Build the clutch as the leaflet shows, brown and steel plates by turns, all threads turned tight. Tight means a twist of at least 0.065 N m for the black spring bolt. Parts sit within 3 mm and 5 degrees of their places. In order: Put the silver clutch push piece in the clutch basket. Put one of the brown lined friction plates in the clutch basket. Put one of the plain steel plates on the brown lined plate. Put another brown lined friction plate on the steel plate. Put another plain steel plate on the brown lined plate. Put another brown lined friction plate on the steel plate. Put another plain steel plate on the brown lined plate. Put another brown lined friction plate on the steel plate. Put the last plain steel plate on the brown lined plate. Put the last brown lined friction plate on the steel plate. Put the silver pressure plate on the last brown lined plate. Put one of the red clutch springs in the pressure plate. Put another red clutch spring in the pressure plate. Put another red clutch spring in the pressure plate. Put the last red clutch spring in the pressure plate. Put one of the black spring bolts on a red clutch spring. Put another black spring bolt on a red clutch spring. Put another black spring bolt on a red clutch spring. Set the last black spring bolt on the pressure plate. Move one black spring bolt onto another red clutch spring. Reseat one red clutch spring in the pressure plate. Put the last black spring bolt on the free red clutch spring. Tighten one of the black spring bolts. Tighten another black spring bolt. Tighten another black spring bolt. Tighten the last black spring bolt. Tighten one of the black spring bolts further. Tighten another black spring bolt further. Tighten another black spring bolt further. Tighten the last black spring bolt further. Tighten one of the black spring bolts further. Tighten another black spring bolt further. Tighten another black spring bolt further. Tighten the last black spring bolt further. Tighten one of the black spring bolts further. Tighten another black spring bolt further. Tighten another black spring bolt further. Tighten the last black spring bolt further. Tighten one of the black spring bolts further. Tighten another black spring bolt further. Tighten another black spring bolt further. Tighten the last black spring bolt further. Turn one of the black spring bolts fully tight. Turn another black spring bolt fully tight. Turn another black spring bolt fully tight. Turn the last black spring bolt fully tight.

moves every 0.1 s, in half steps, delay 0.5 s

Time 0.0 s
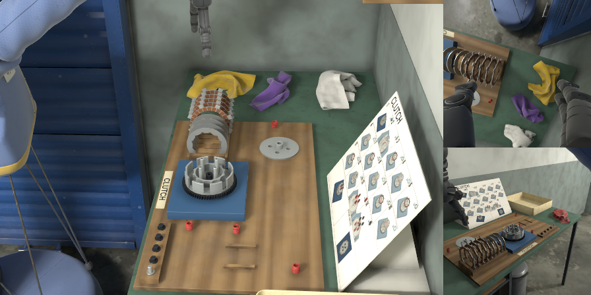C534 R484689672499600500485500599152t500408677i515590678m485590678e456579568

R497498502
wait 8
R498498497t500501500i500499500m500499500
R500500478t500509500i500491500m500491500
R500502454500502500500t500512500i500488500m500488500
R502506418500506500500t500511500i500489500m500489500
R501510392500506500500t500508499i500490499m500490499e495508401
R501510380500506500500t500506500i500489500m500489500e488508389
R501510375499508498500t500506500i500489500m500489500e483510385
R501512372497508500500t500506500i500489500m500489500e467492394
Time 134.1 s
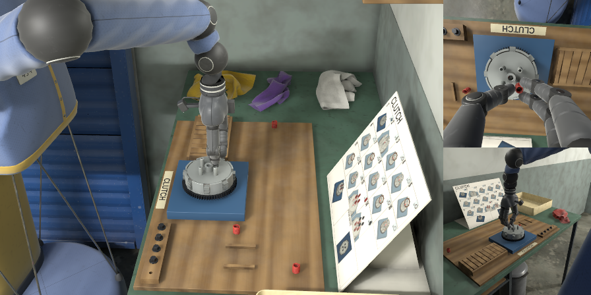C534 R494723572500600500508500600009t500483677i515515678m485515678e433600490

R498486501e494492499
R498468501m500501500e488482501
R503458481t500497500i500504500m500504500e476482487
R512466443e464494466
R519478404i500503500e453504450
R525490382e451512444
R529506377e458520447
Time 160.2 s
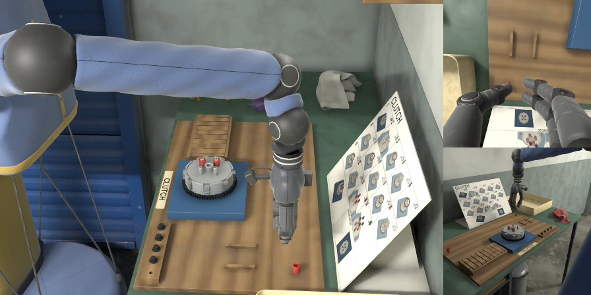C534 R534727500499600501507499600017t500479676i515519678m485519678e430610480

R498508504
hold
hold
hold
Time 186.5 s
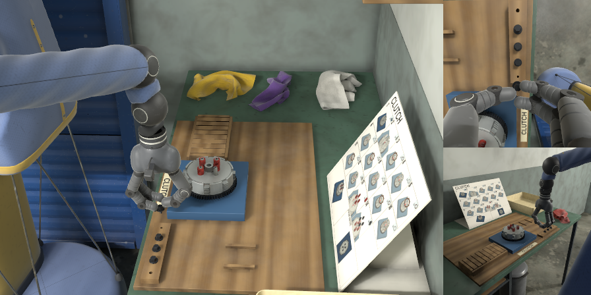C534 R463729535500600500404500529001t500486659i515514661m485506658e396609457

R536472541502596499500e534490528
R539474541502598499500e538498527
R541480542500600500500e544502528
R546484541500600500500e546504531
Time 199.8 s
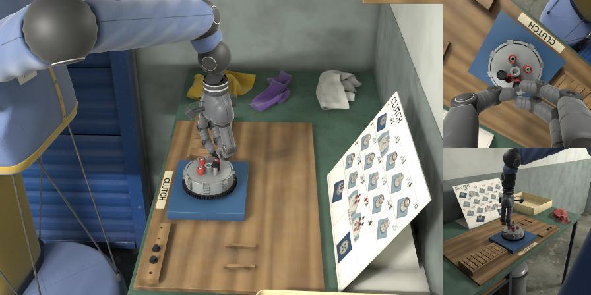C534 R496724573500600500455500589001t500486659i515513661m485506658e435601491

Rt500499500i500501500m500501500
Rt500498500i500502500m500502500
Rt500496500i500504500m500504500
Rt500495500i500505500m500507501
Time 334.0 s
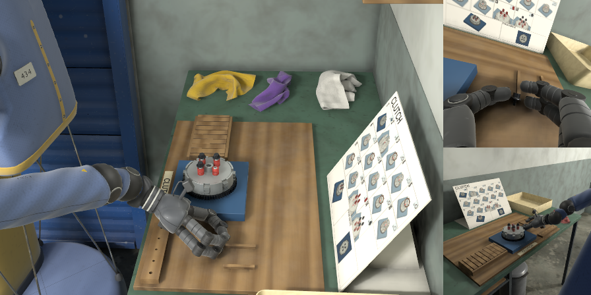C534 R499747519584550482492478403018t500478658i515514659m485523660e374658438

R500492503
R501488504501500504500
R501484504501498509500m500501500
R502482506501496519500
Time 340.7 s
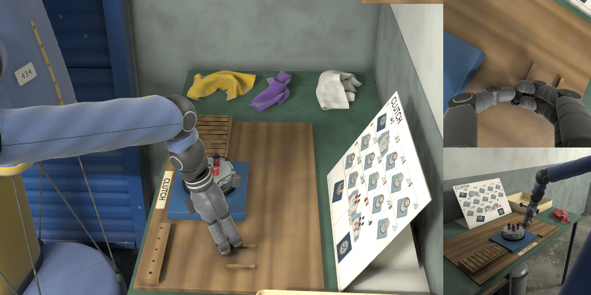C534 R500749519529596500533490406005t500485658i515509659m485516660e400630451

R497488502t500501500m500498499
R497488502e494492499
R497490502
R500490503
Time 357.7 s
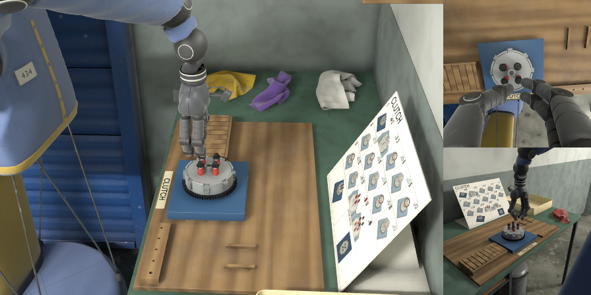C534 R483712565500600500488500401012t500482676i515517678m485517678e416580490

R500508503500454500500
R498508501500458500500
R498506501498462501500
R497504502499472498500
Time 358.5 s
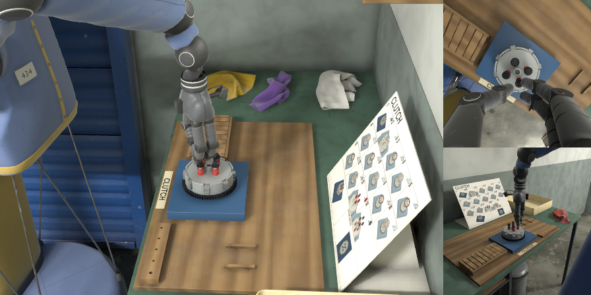C534 R483716565500600500551500414012t500482676i515517678m485517678e418581491

hold
hold
hold
hold
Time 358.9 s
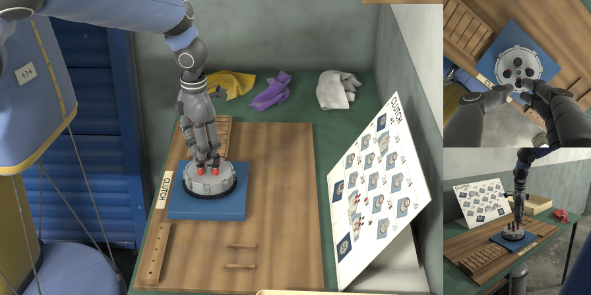C534 R483717565500600500555500417012t500482676i515517678m485517678e418581491

hold
R498502501500486500500e500498503
R498508501500472500500
R497512502500462500500
R497514502499458498500
R498512501499464498500
R498508501500474500500t500503500i500497500m500496500
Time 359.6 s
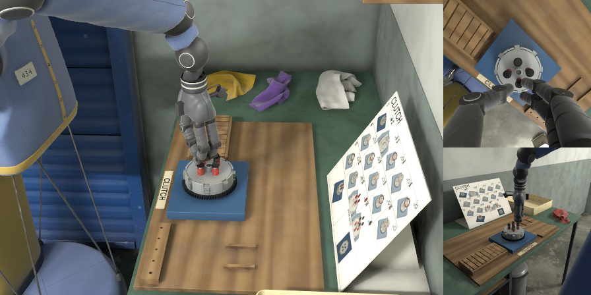C534 R483717565500600500558500419012t500482676i515517678m485517678e418580492

R498502501500486500500t500504500i500496500m500495500
Rt500504500m500495500
Rt500504500i500496500m500495500
Rt500504500i500496500m500495500
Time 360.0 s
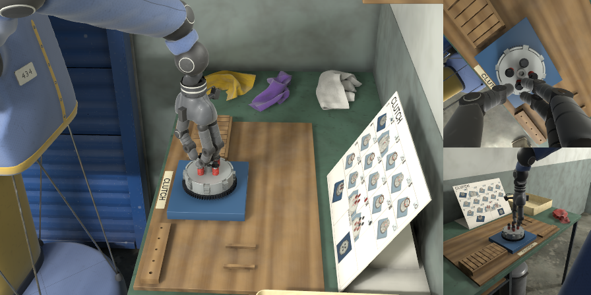C534 R483720565500600500578500437012t500482676i515517678m485517678e419580493

Rt500504500i500496500m500495500
Rt500499500i500495500
Rt500502499i500499499m500498499
Rt500506497i500496498m500495497
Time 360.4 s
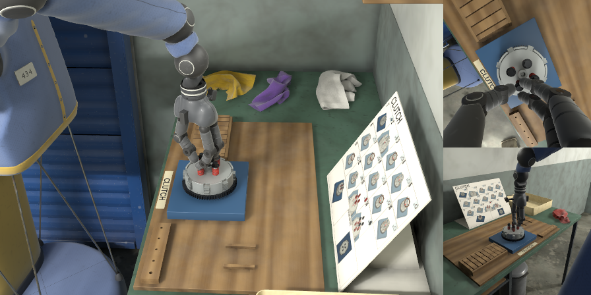C534 R483721565500600500582500442003t500486676i515513678m485512678e419581493

Rt500511496i500493497m500492496
R498498504500506500500t500512495i500491496m500490496
R499498506500540500500e505508497
R501498504500578500500t500508497i500493497m500492497
R502498506500598500500t500504498i500496498m500495498e508522487
R502498503501602502500
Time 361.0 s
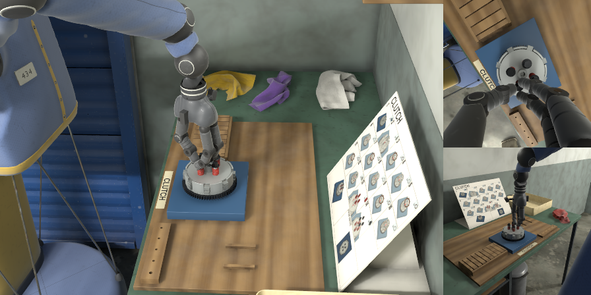C534 R483721565500600500582500442000t500489676i515511678m485509678e419581493

R502498503503602500500e506524484
R504498502502602499500
R503498500500602500500
R503498500500602500500e507522485
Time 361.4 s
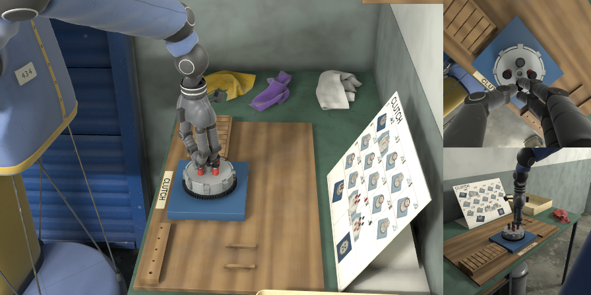C534 R483721565500600500548500412000t500489676i515511678m485509678e420583492

R503498500500604500500
R502498499500602500500e504520485
R502498499500602500500
R500498497499604498500e501522484
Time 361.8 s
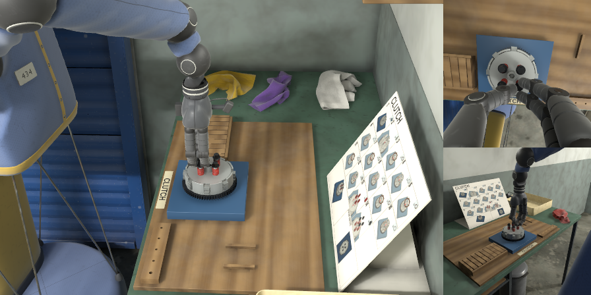C534 R484721565500600500477500403000t500489676i515511678m485509678e421587489

R499498498499602498500
R499498498500602500500e501520484
R498498497500602500500
R498498497500602500500e501520484
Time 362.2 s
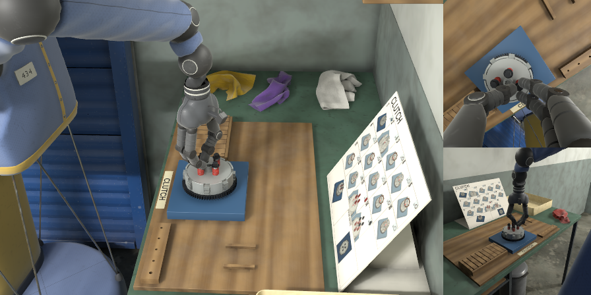C534 R485721565499600500417500444000t500489676i515511678m485509678e422591486

R496498498500600500500
R496498498500602500500e500520486
R494498499500602500500
R494500499500602500500e502518489
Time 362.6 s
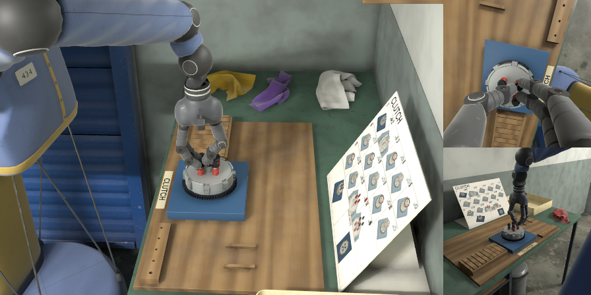C534 R485721564500600500401500514000t500488676i515511678m485509678e423595484

R493500500500602500500
R493498500500600500500e501516492
R494498502500600500500
R492498503498598501500
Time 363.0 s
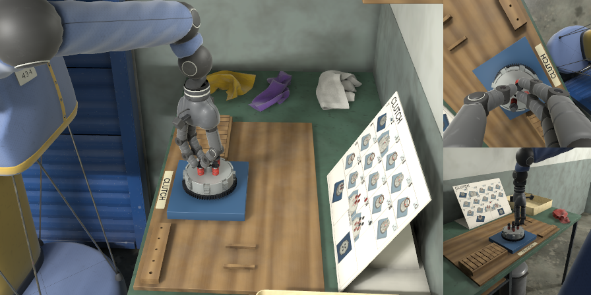C534 R485721563500600501436499576000t500489676i515511678m485509678e423599481

R492498503500598500500e504516495
R493500505500598500500e503514493
R493498505501598502500e503516493
R495498506501598502500e505518494
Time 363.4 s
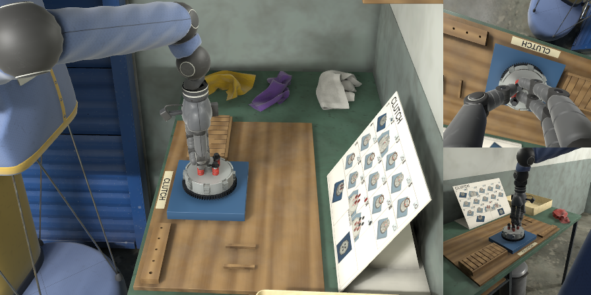C534 R484721563500600501502499600000t500489676i515512678m485509678e423602479

R495500506500596500500t500504499e505518494
R496500508500598500500t500502499i500498499m500498498e507516495
R497498507501598502500t500497500i500501500m500503499e505516494
R497496507501562502500t500494501i500504500m500507500
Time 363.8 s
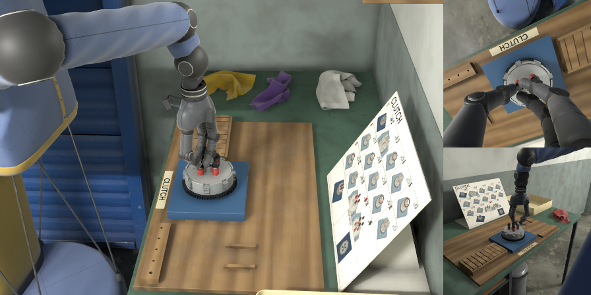C534 R483721563500600500567500574000t500489676i515512678m485509679e423604478

R500490503500490500500t500493501i500505500m500507500
R498484501500428500500
R499480498500404500500t500498500m500502500e488482501
R500482497499400498500e489478505
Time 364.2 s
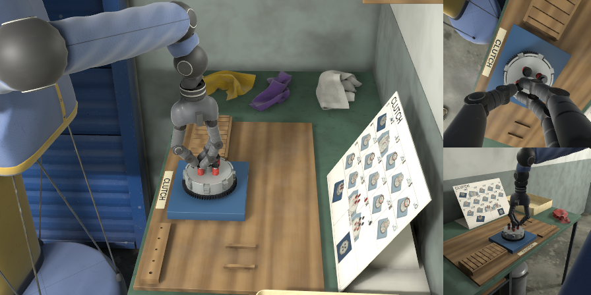C534 R483721564500600500599500514000t500488676i515512678m485510678e424607477

R502486499499402498500e490480507
R503492500498402501500e496488505
R506492501498402501500e498490504
R507494503500402500500e499490506
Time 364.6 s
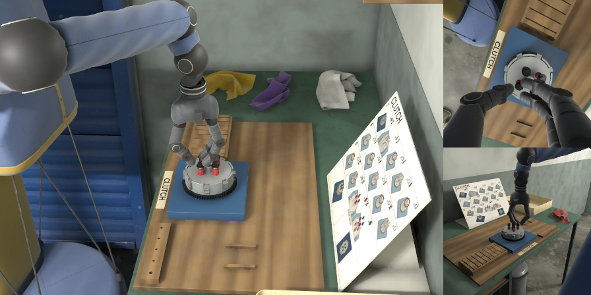C534 R483719564500600501590500544012t500482677i515516678m485517678e423605477

R507498500499404498500
R508498501499404498500
R511496502499402498500e502490510
R512496504498400501500e502482513
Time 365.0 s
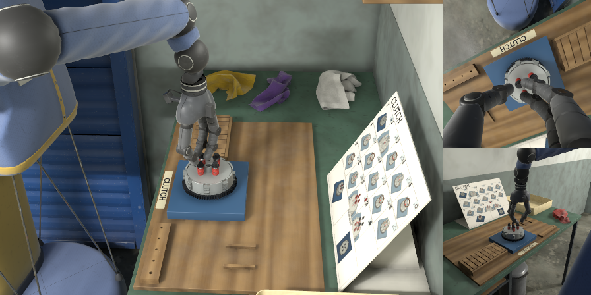C534 R484717563500600500539500592012t500482677i515517678m485517678e422601479

R512496504498402501500e502484513
R513498505500402500500e504488512
R514498502499402498500e502488510
R512496504499402498500e502486513
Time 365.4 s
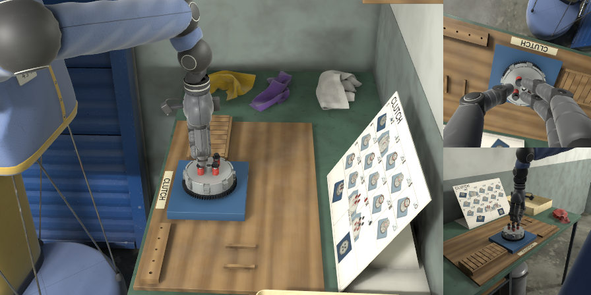C534 R486717563500600500471500596012t500482677i515517678m485517678e422598481

R512496506499400498500e502486513
R511496505500402500500e503486515
R511498505500404500500e503486515
R508498504499402498500e502486513
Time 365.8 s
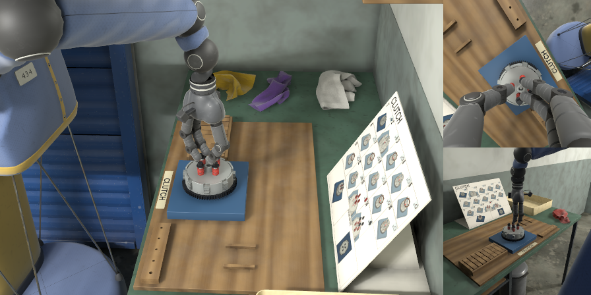C534 R489717563500600500416499555012t500482677i515517678m485517678e423594484

R506496505499400498500e500486514
R506496505499398498500e501484516
R503498505500398500500e500486514
R503496505500396500500
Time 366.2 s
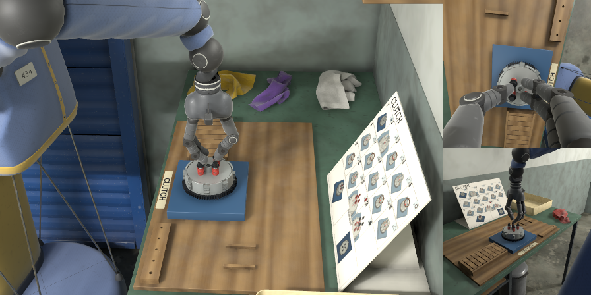C534 R492717564499600500401499487012t500482677i515517678m485517678e423591488

R500500503499398498500e498484514
R498502504499400498500
R495504503500398500500
R495508503498398501500e500486514
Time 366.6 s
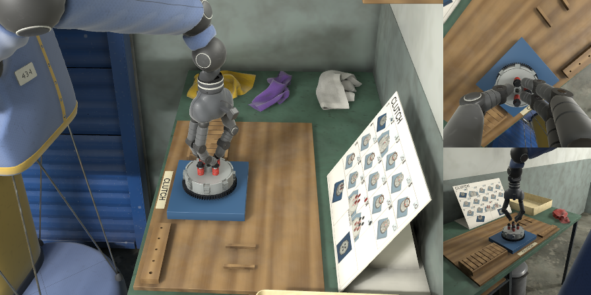C534 R493717564500600500435500424012t500482677i515517678m485517678e423586491

R496510501498396501500t500503500i500498500m500498500e500484517
R494510502500398500500t500505500i500495500m500495500e499486516
R496510501500398500500t500505500e496486512
R496508501499418498500t500505500i500495500m500495500e500490510
